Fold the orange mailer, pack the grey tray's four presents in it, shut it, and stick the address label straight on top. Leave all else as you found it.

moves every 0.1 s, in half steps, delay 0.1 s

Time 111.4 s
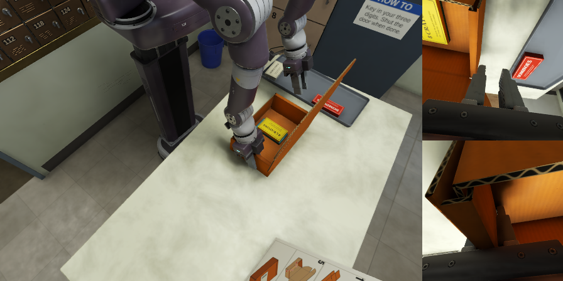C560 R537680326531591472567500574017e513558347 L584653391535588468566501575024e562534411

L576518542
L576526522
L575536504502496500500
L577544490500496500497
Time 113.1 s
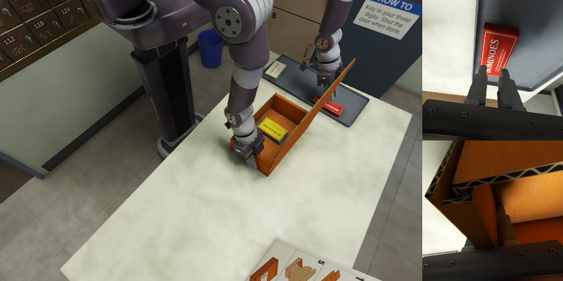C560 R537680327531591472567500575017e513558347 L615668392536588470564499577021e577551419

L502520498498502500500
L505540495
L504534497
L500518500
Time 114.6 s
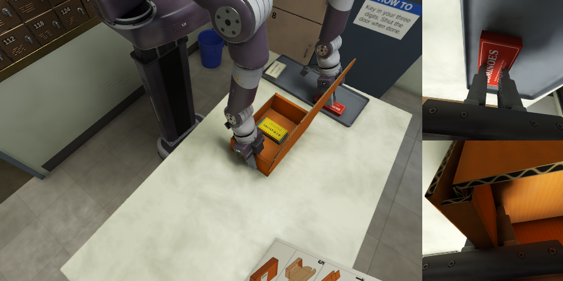C560 R537680327531591472567500575017e513558347 L619675392536588469565500576021e579559421

L511488507
L504478503
L500474500
L498476500500500500540
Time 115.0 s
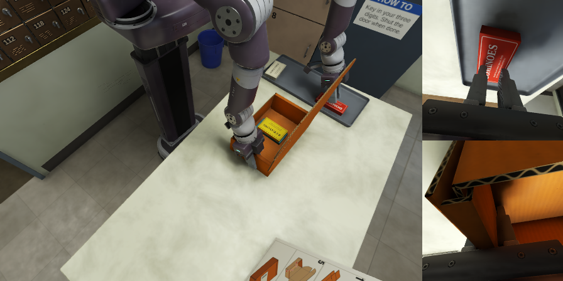C560 R537680327531591472567500575017e513558347 L621672393536588469565500576021e580556422

L498486500500500500540
L498494500500500500539
hold
hold
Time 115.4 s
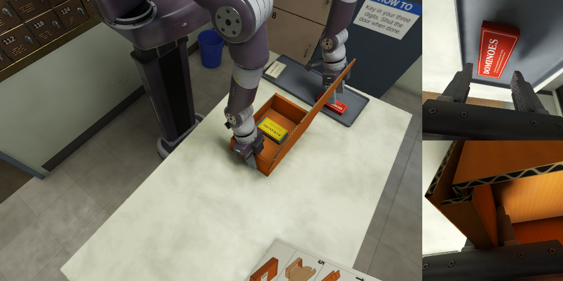C560 R537680327531591472567500575017e513558347 L621670393536588469565500576062e580554422

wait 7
L496510501500502500500
L494524501500504498500
L494534501
L496536501
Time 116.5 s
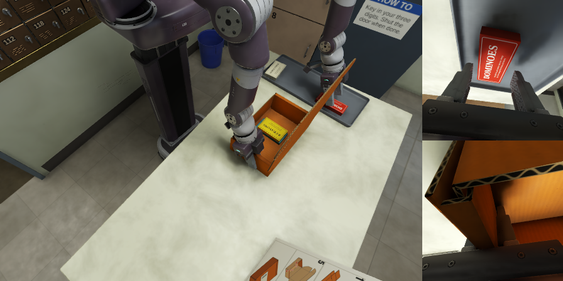C560 R537680327531591472567500575017e513558347 L620675393536588469566500575062e580559422

L498526500
L498512500
hold
hold
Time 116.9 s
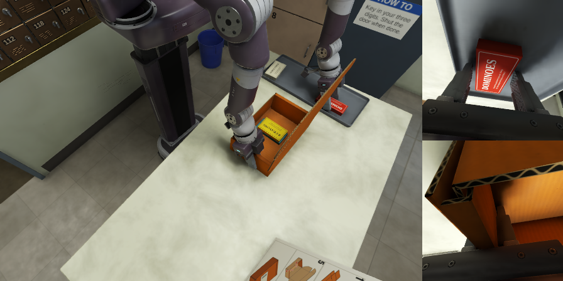C560 R537680327531591472567500575017e513558347 L621679393536588468566500575062e580563422

L498498500500500500484
hold
hold
hold
L496494501500500500496
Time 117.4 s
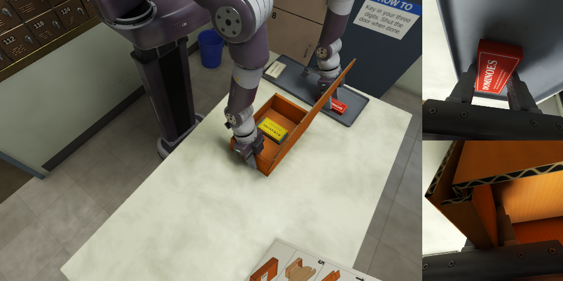C560 R537680327531591472567500575017e513558347 L621679393536588468566500575049e580563422

L496476501
L498454500
L500442498
L500444498
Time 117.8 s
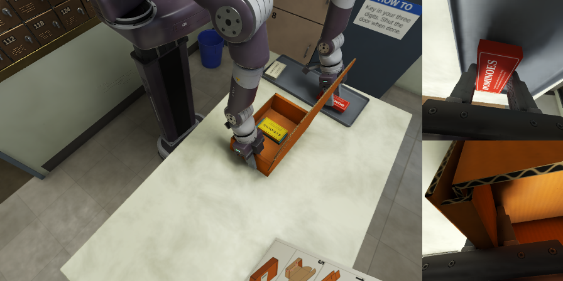C560 R537680327531591472567500575017e513558347 L620671393536588468566500575049e580555422

L498464500
L498486500
L500496500
hold
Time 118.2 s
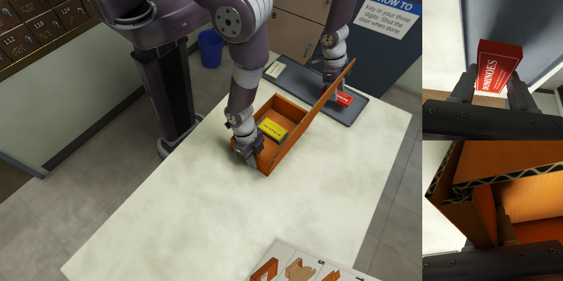C560 R537680327531591472567500575017e513558347 L620667393536588469566500575049e580551422

L494492501
L471472506
L443450512
L420446517
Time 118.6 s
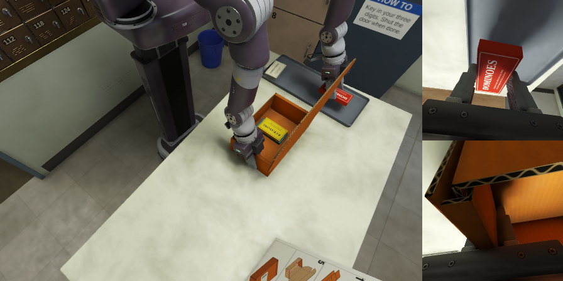C560 R537680327531591472567500575017e513558347 L615662395536588468566500575049e578545422

L404456519
L400466509
L404474495502502502500
L410480474
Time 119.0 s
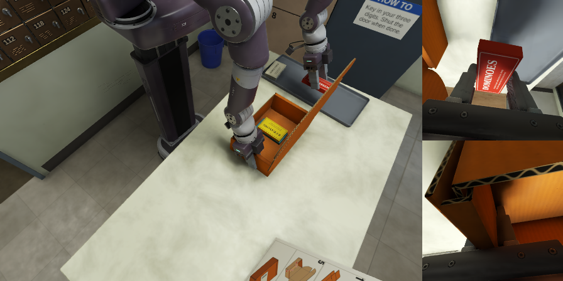C560 R537680327532591472567500575017e513558347 L595654397536588469566500575049e569535418

L413488455
L419494436
L423498424
L422502418
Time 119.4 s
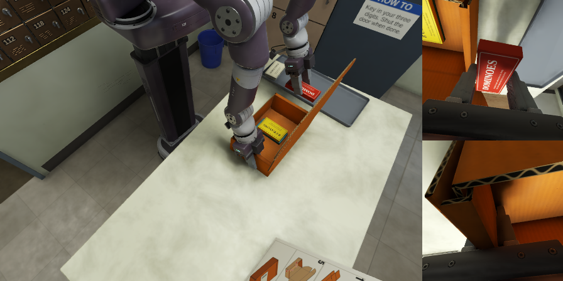C560 R537680327531591472567500575017e513558347 L578653384536588470566499575049e555533405

L424502417498502500500
L424502417
L429506421
L443524437
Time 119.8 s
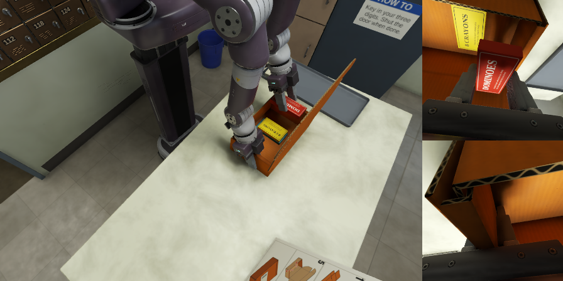C560 R537680327532591472567500574017e513558347 L562654367535588469567500575049e538535393

L460546457
L479572479
L493584495
L501564504
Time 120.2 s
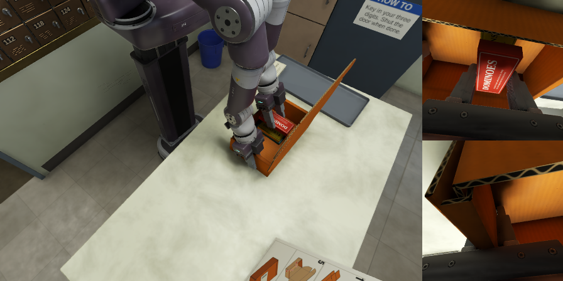C560 R537680326531591472567500574017e513558347 L556668360535588469567500574049e533549387

L501534506500500500513
L501510504
L500502502
hold
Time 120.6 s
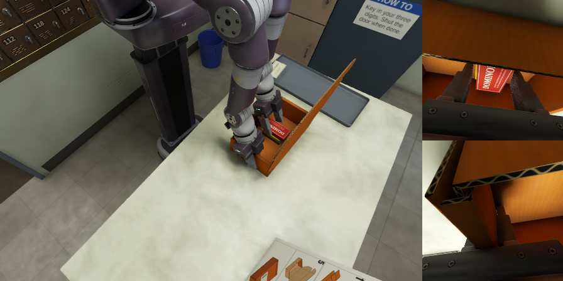C560 R537680326531591472567500574017e513558347 L556673361535588469567500574062e534554387

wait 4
L500498502
L501498504
hold
hold
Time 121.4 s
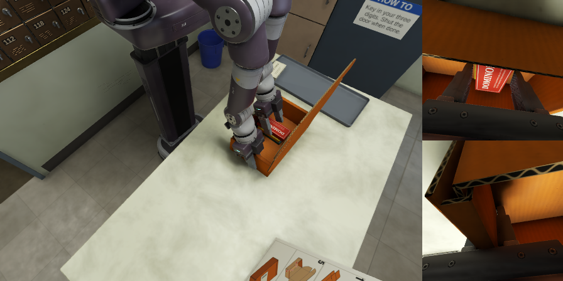C560 R537680326531591472567500574017e513558347 L557673361535588469567500574062e534554387

hold
L500456500500510500500
L500416502500520500497
L506410513502524502500
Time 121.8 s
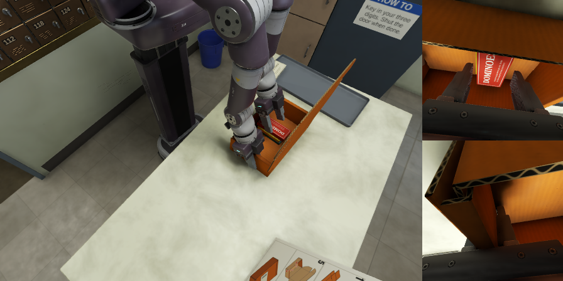C560 R537680326531591472567500574017e513558347 L557664361533588466572500569059e535545389

L514428528502526502492
L527454549502530500500
L533478566502534500492
L539490578504534499500
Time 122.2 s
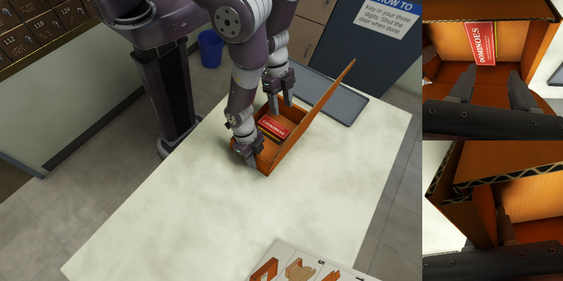C560 R537680326531591472567500574017e513558347 L562654370525589462585499552043e545534398

L539494581504534499491
L539496581502534500500
L538498584502534500492
L536500584504534499500
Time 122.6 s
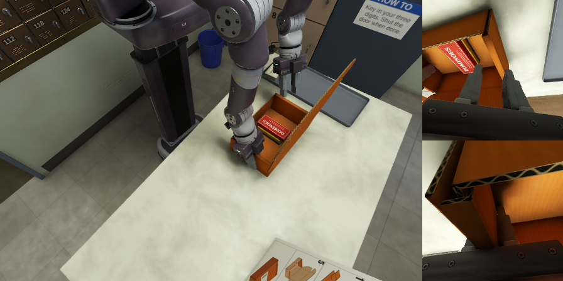C560 R537680326531591472567500574017e513558347 L571653388514590458596498529026e562533413

L531502581504534499496
L521508580504534501500
L514512575502534502500
L505516570502534500500
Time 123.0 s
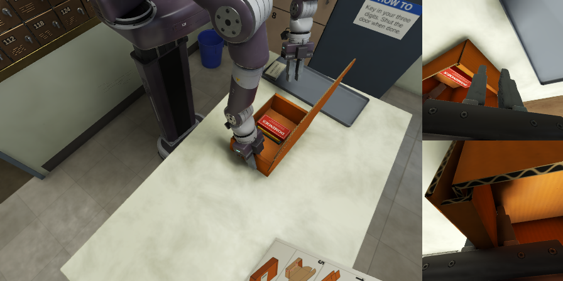C560 R537680326531591472567500575017e513558347 L576655405503591458600498503022e575534430

L501518564504534499500
L495522565504534499500
L490524564504534499500
L488526564504534499500
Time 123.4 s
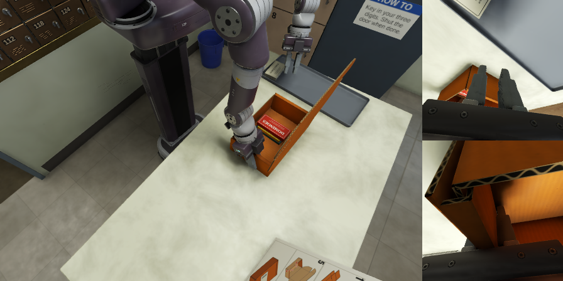C560 R537680326531591472567500575017e513558347 L576660419493592460598498478022e582538443

L488528564504534499500
L488528564504534499500
L489526566504534499500
L489526566504534499500
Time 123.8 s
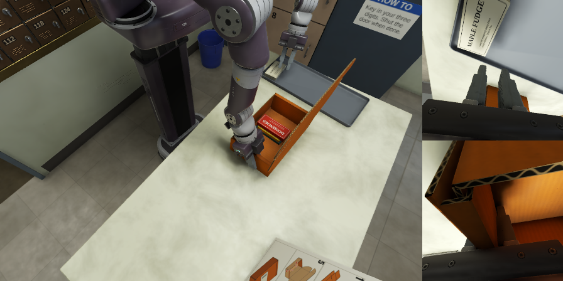C560 R537680327531591472567500575017e513558347 L574666433483592465589499454022e586544454

L488524560504532499500
L491516538502520500500
hold
hold
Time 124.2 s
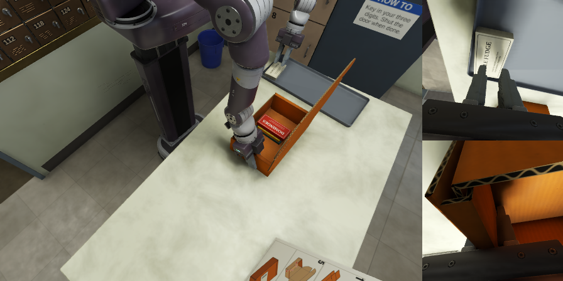C560 R537680327531591472567500575017e513558347 L573670442478593469581499441022e588548460

L498498498502500500500
hold
L498500500
L494518503
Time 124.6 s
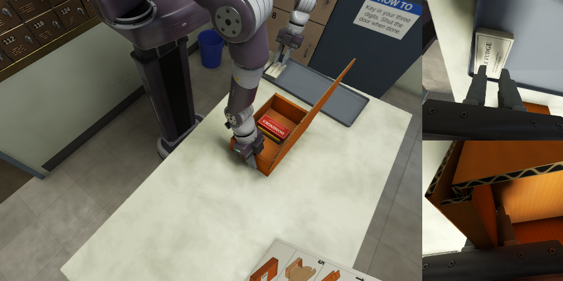C560 R537680327531591472567500575017e513558347 L573670442478593470581500441022e588548460

L490536503500502500500
L490532503
L494516501
L496504501
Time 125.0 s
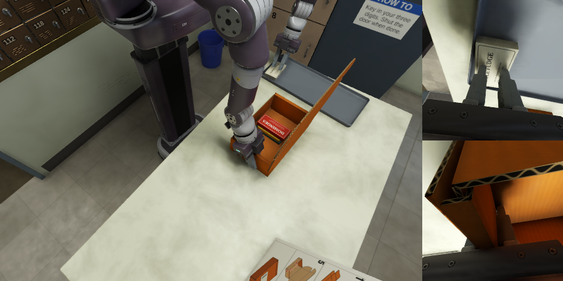C560 R537680327531591472567500575017e513558347 L572676442478593470580500440022e588554461

hold
hold
L498502498
L499502494
L504500487
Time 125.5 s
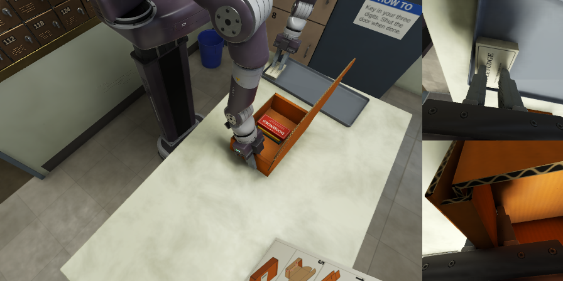C560 R537680327531591472567500575017e513558347 L572676442478593470580500440022e588554460

L508500483
L509500481
L509500481
L510500483
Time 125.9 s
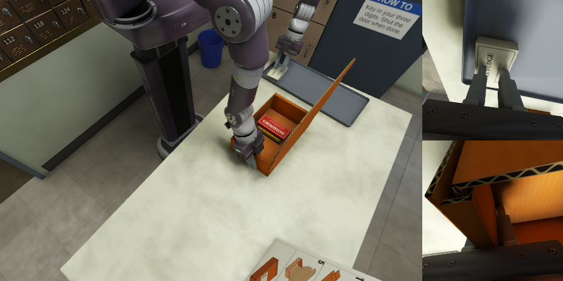C560 R537680327531591472567500575017e513558347 L574676438478593470580500440022e589554456

L508498483
L505490489
L499480496
L498476498
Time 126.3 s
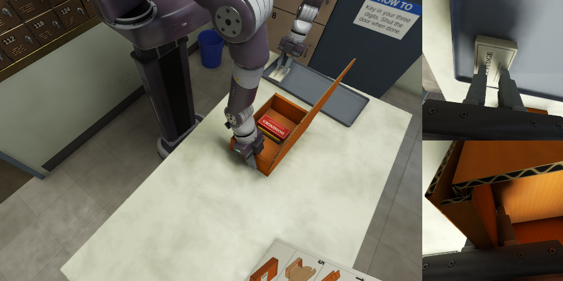C560 R537680327531591472567500575017e513558347 L576674436478593470580500440022e589552454

L498478498500500500540
L498486500500500500540
L498494500500500500533
hold
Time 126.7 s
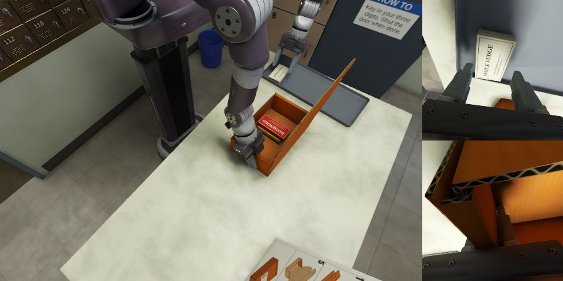C560 R537680327531591472567500575017e513558347 L576671436478593470580500440067e589549454

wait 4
L496498499
hold
hold
hold
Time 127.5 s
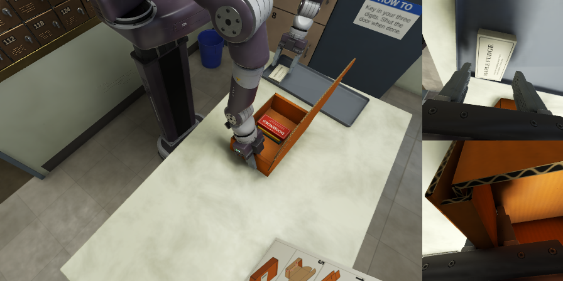C560 R537680327531591472567500575017e513558347 L576671436478593470580500440067e589549454

L494510501
L490522501
L492532501
L498536500
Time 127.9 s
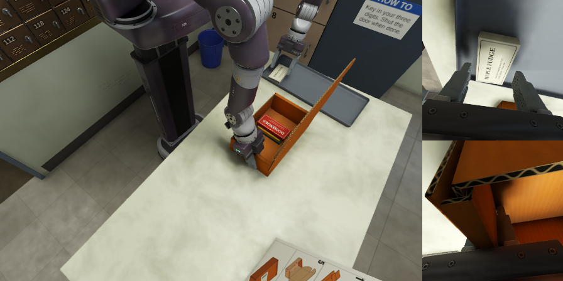C560 R537680327531591472567500575017e513558347 L575676436478593470580500440067e589553454

L498526500
L498512500
hold
L498500500
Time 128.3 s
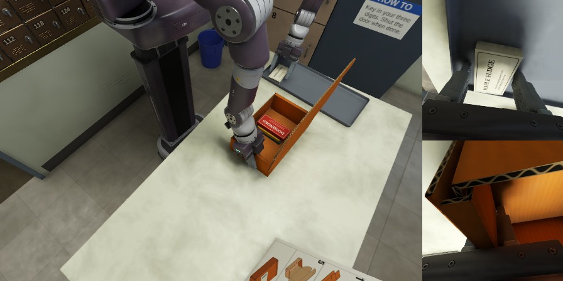C560 R537680327531591472567500575017e513558347 L575680436478593470580500440067e589557454

hold
L498498500500500498484
hold
hold
hold
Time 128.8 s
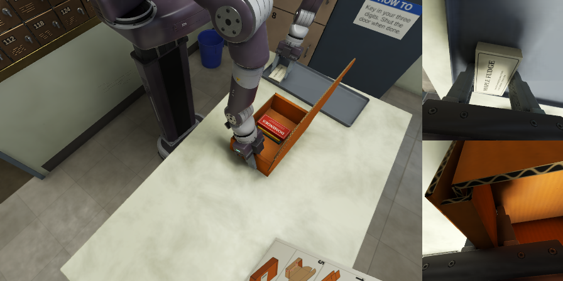C560 R537680327531591472567500575017e513558347 L575680436479593470580499440053e589557454

L498494500
L498474500500500500497
L496454501
L498444498
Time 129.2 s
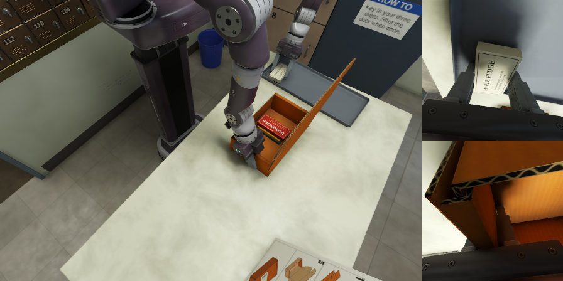C560 R537680327531591472567500575017e513558347 L575675436479593470580499440053e589553454

L498446498
L498466498
L496486501
hold
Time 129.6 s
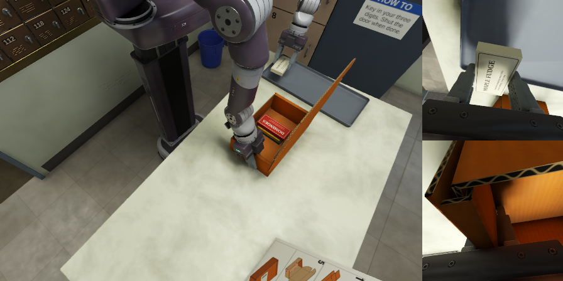C560 R537680327531591472567500575017e513558347 L575668436479593470580499440053e588545454

hold
L497484494500484500500
L500470484500470500500
L503464465500464500500
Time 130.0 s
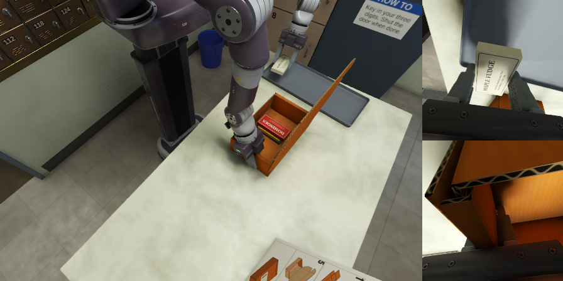C560 R537680327531591472567500575017e513558347 L575665435482593468586499449053e587542454

L505468445500464500500
L509470428500464500500
L509472418500464500500
L507474416500464500500
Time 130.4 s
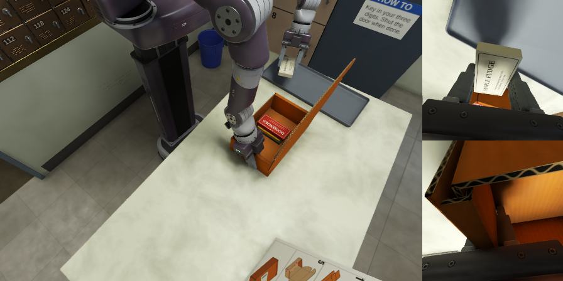C560 R537680327531591472567500575017e513558347 L577659421491593465597499474053e582536442

L505474415498464500500
L499476417498464500500
L491480418498464500500
L483486418498464500500
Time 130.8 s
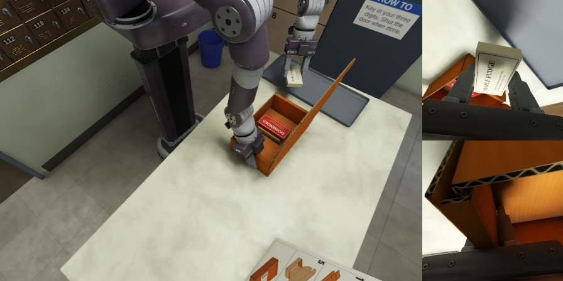C560 R537680327531591472567500575017e513558347 L577654403501593463600500501053e574532426

L475490417498464500500
L467496418500464500500
L461498420500464500500
L457500421498464500500
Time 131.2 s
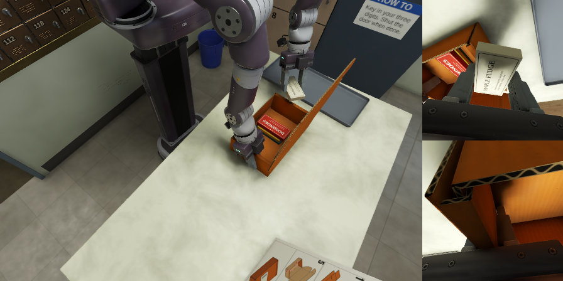C560 R537680327531591472567500575017e513558347 L570653385510593465596500528053e561531410

L457500421498466500500
L457500421500466500500
L460502425500464500500
L463514434498464500500
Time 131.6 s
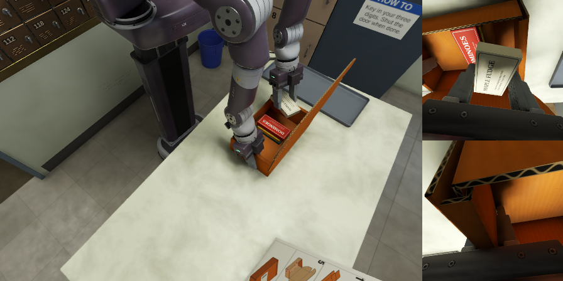C560 R537680327531591472567500575017e513558347 L561654368519593468586500552053e545532397

L469530448498464500500
L482552470500464500500
L492568489500466500500
L498556500498480500500
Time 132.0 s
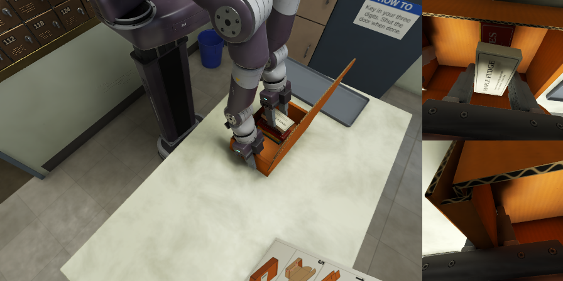C560 R537680327531591472567500574017e513558347 L556665360526593475569500572053e537543388

L501532504498492498514
hold
L501502504500500500500
L500498502
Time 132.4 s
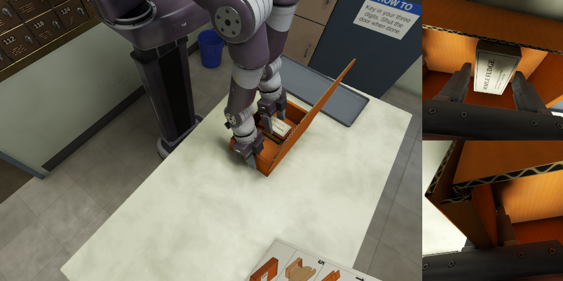C560 R537680327531591472567500574017e513558347 L556669360528593475567500575067e536548387

hold
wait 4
L501498504
hold
hold
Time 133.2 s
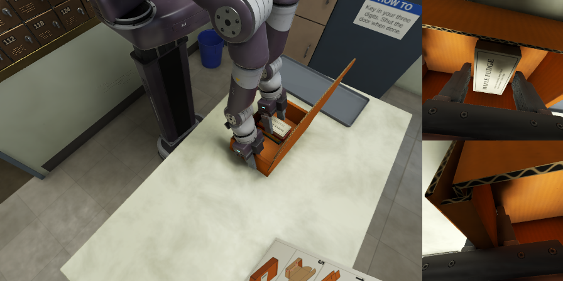C560 R537680326531591472567500574017e513558347 L557669361528593475567500575067e537548388

hold
L497460504
L499422510500502500486
L513424522496508497500
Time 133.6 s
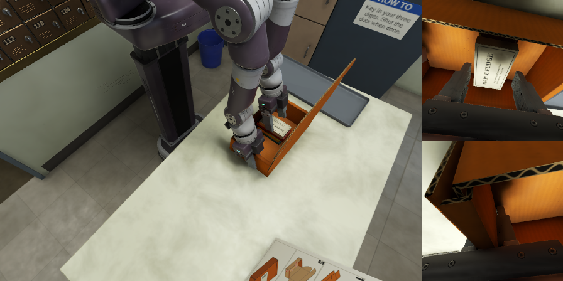C560 R537680326531591472567500574017e513558347 L557661361527593474567501574058e537540389

L533448536491516493477
L547466548488524489500
L554476553487528490482
L556480557487528490500
